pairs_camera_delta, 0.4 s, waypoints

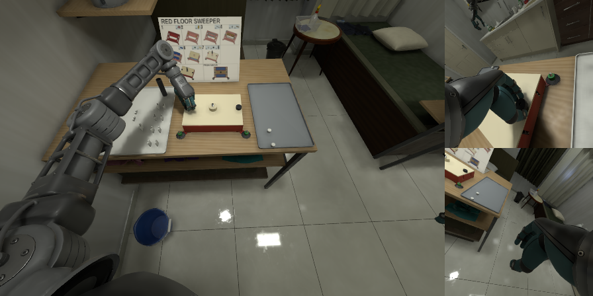R 498 184 317, 0 48 88, 20 -86 47, 36, tips 15 21 124, 24 72 126, 6 72 125, -10 41 66. L -168 -200 706, 0 48 88, -73 -60 33, 27, tips 16 -26 124, 24 -66 125, 6 -68 125, -11 -43 56. Base. Head 29 61. Camera 1443, 0 -48 -88

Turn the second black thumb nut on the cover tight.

R: grip=+1 thumb thumb_x=+0 thumb_y=-1 thumb_z=+0 index index_x=+0 index_y=+0 index_z=+0 middle middle_x=+0 middle_y=+1 middle_z=+0 ring ring_x=+0 ring_y=+0 ring_z=+0 | L: position x=-1 y=+0 z=+1 rotation rx=+0.0 ry=-1.9 rz=-3.0 grip=+5 thumb thumb_x=-1 thumb_y=+2 thumb_z=+0 index index_x=+0 index_y=-4 index_z=+0 middle middle_x=+0 middle_y=-2 middle_z=+0 ring ring_x=+1 ring_y=+1 ring_z=+5 | base forward=+0 left=+0 turn_left=+0.0
